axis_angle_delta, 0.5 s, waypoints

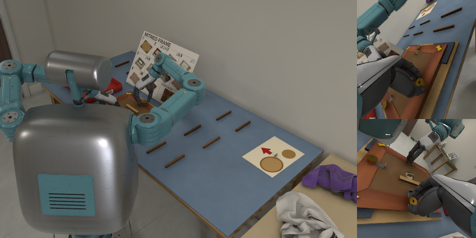R 585 -166 54, 0 0 -100, -27 96 0, 25, tips 16 27 125, 24 67 125, 7 67 126. L 444 -25 52, 0 0 -100, -27 96 1, 26, tips 16 -26 125, 24 -67 126, 7 -67 125. Base. Camera -851 -381 973, 81 3 -58, 3 -100 0

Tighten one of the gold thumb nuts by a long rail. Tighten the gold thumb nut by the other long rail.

right position: 0.0 0.0 -0.3; rotation: 0.00 -0.01 1.00 52.4; gripper: 1.6; thumb: -0.1 0.1 -0.1; index: 0.0 -0.5 0.0; middle: 0.0 -0.7 -0.1
left position: -0.1 0.0 -0.2; rotation: 0.00 0.00 1.00 52.9; gripper: 0.5; thumb: -0.1 -0.6 0.0; index: 0.0 0.7 0.0; middle: 0.0 0.5 0.0
base: 0.0 0.0 0.0
